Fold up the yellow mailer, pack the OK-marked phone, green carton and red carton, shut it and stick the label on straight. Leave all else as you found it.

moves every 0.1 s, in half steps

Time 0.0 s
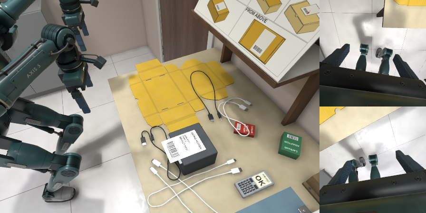C549 R431620365499600500515500401110e393575301 L414612438501600500515500401110e371568500

hold
B502498501
B506494504
B512489507
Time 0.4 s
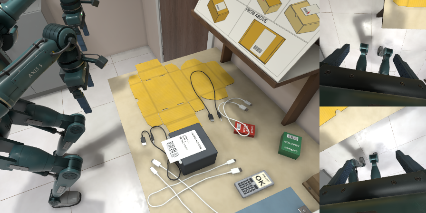C549 R433620364499600500516500401110e394575301 L415612438501600500516500401110e372568500

B518484511
B524479514
B529474517
B533470520
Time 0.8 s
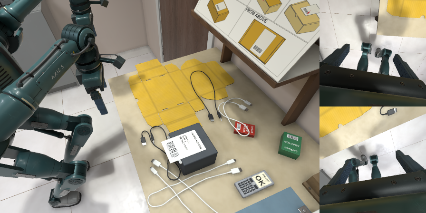C549 R447620362499600500520500402110e409575297 L425612435501600500520500402110e379568495

B536468522
B538467523
B540465524
B540464524
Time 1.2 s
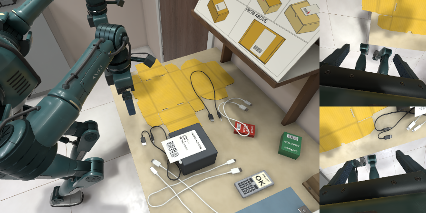C549 R468620360499600500527500404110e435575293 L442612431501600500527500404110e390568488

B539465523
B537467522
B535470521
B530473518
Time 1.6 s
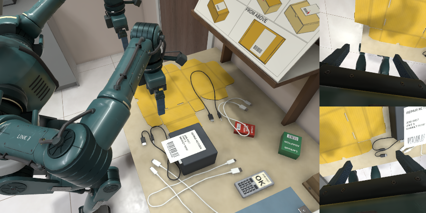C549 R488620359499600500533500406110e460575290 L457612428501600500533500406110e403568482

B526476516
B521481513
B516486510
B510491506
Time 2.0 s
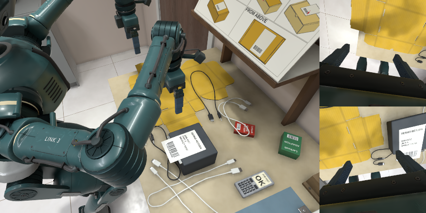C549 R499620359499600500536500407110e475575289 L465613427501600500537500407110e410568478

hold
hold
hold
hold
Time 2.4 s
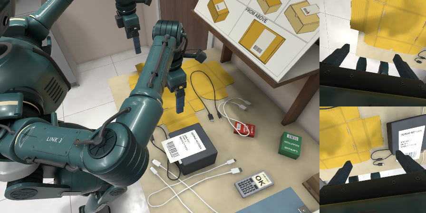C549 R499620359499600500537500407110e476575289 L466612427501600500537500407110e411568478

hold
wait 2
R497504503500496500500 L504504499499504498500
R492506507500490500496 L509508496499510496497
R484512515500480500500 L519514495498520494500
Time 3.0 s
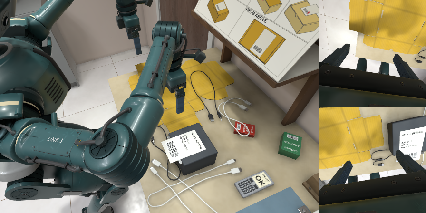C549 R499621360499600500540500408109e476575289 L467613427502600500534499406107e411569478

R480516521499472498493 L525520492497528493500
R477520524499468498500 L531524490496532491500
R476520526500466500497 L530524488496532491495
R474520527500464500500 L532526488496534491500
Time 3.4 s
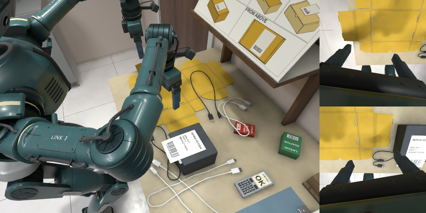C549 R494625365500600499560500420099e478577292 L473618424508600496511495401102e414573478

R474520527499464498496 L532526488496536489500
R474522527499464498500 L532526488496536489500
R473522525500466500497 L532524490496534489495
R474520527500466500500e506502521 L532526490496534489500e509518496
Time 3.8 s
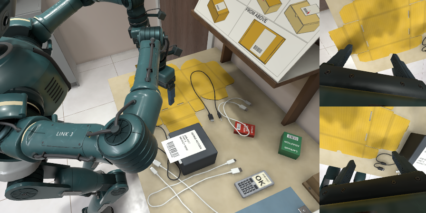C549 R488629371501600499579499438092e480579297 L480623422513599490484493402097e416578477

R474520527500464500497e505500524 L530524488495534491500e509516496
R473520525499464498500 L530524488496534491500
R475522525499466498496 L531524486496534489495
R474522527500466500500 L532526488496534489500
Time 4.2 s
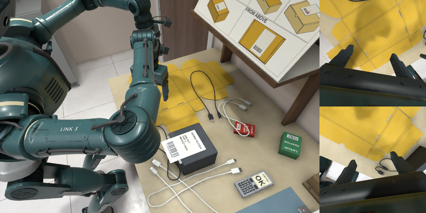C549 R483634376502600499592498461085e481580302 L486629419517597483459492409092e419583476

R474520527500464500497 L530526488496534489500
R474522527500464500500 L530524488496534489500
R476522526500466500497 L530524488496534491495
R476520526499466498500 L529524487496534491500
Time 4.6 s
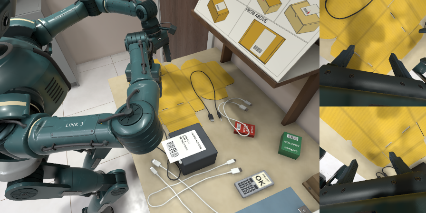C549 R477638382502600500599498487079e482582308 L493634416519595476436493423087e422589474

R473520525499466498496 L529524487494534490500
R473520525500464500500 L530524488494534490500
R474522527500464500495e503504529 L530526488496534489493e512518482
R476522526500466500500 L529526487496534489500
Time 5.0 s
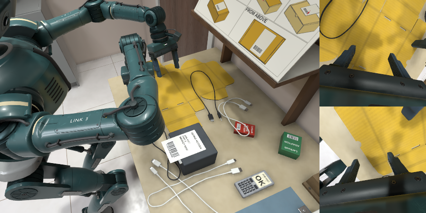C549 R472643388503600500599497514071e483584314 L499640413518593467418496443080e425594471

R475522525499468498500 L525526488496532491500
R480530521501472497500 L522532491497526493500
R485538517502478499500 L519540493497522493500
R491536510500488500500 L513538495498514494500
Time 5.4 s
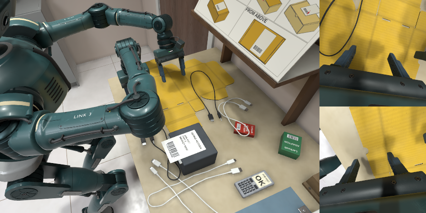C549 R467649392504600501594496534071e484587320 L504647411516591461408499461080e428600467

R495528504500494500500 L506530498
R498516501 L500516500
hold
hold
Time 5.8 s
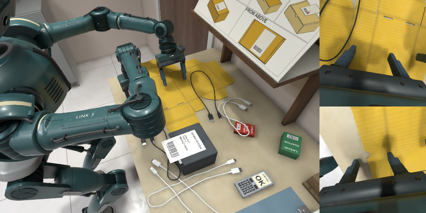C549 R467653393504600501593496537071e484589320 L505651411516590461407500463080e428602466

L500512500
L501522497
L501528497
L500526500
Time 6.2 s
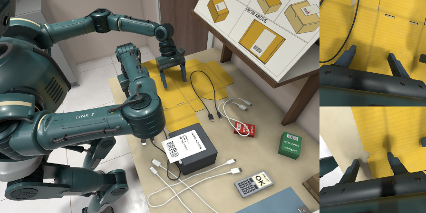C549 R467653393504600501593496537071e484589320 L505654411516590460407500463080e428604466

L495516504
L488512509
L485512512
L484512515
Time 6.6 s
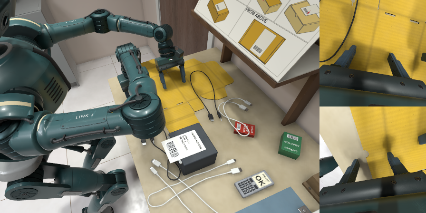C549 R467653393504600501593496537071e484589320 L504655411517590460407501463080e427605468

L484512515
R501502502 L484512515
R503508501 L489514511
R503516503 L495518504
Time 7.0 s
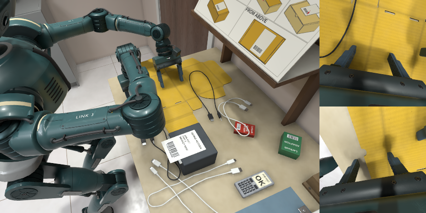C549 R467654393504600501593496537071e484590321 L501655413517590460407501463080e425605470

R505522502 L496522501
R505522502 L498524501e503502497
R510512503 Le503502497
R516506507
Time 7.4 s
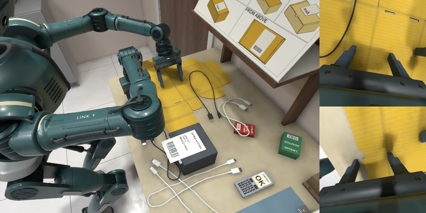C549 R467657393503600501593497537071e484592321 L501655413517590460407501463080e425604470

R523506508
R527506509
R520502507
R512500504
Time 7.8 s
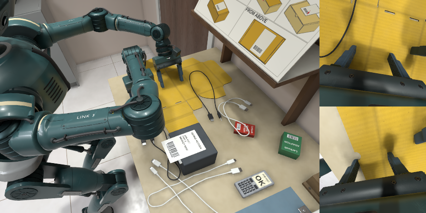C549 R470657395503600501593497537071e484592322 L502655413517590460407501463080e425605470

R512494504
R512488504
R510482505
R513480506
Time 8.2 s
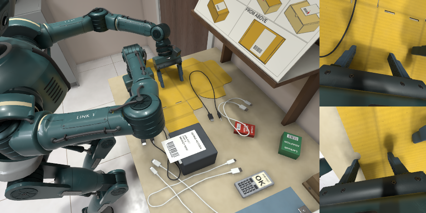C549 R470655395502600500593498537071e484591321 L502655414517590460407501462080e425604470

R515478505
R516478507
R516478507
R516480507e498482501
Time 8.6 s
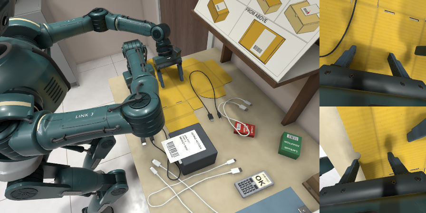C549 R472651395503600501593497537070e484589321 L502655414517590460407501462080e425604470

R495492498
R475504486 L496524500
R479514467
R496520450
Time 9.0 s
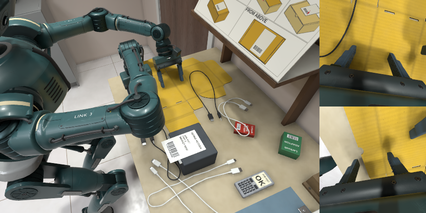C549 R469651392504600501593496537071e484588319 L502655414517590460407501462080e425604470

R511522444
R519522450
R514514471
R506506489
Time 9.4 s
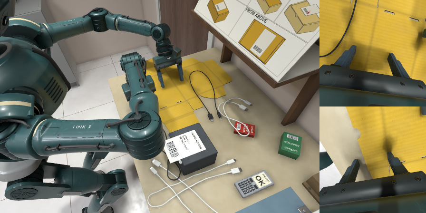C549 R472655382504600501593496537071e484591308 L502655414517590460407501462080e425604470

hold
hold
hold
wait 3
R514510497
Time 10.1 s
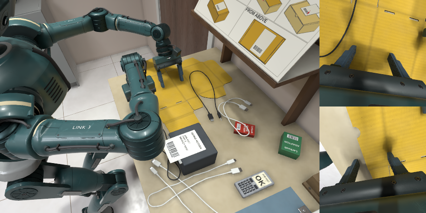C549 R472655382504600501593496537071e484591308 L502655414517590460407501462080e425604470

R525518492500498500500
R526514496
R523504504
R519500504
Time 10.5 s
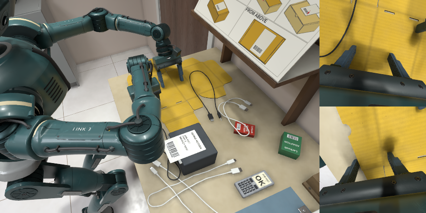C549 R476657381502600501593497538071e484592307 L502655414517590460407501462080e425604470

R512492504502500493500
R512480504505500485500e498478494
R510470505508500477500
R513468506511502474500
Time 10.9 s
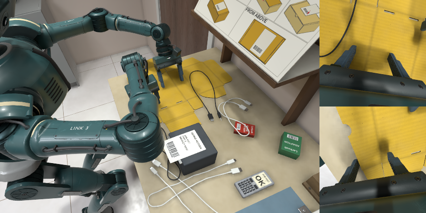C549 R477653381513599504592486538071e483589306 L502655414517590460408501462080e425605470

R516466507513502472500
R521460509514500469500
R527456513514500469500
R540460519511502479500
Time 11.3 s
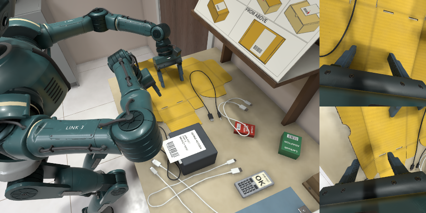C549 R480645383532594512587465536071e482584304 L502655414518590460408501462079e425605470

R550472524505502492500
R562484527
R569496529
R568514527e503506514
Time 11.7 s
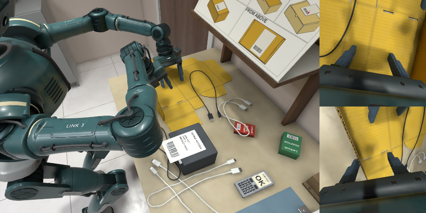C549 R492642388533593513587464535071e483584306 L502655414517590460408501462080e425605470

R561530524
R548538518
R533542513
R524546508
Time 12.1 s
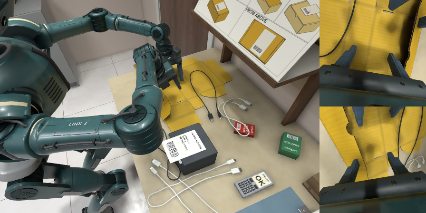C549 R499647391533594513587465535071e483586309 L502655414518590460407501462079e425605470

R524558508
R522556507
hold
hold
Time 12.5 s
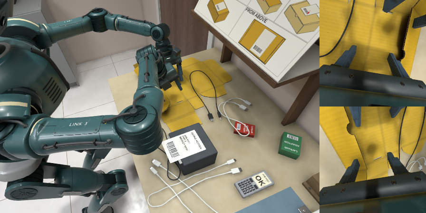C549 R500648391531594513587466536071e483588310 L501655413517590460407501462079e425605470

hold
hold
hold
hold
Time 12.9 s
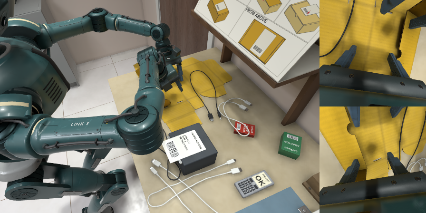C549 R501650391532594513587466536070e484588310 L501655413517590460407501462079e425605470

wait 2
R511530502
R504512500
R496488495
R476456488
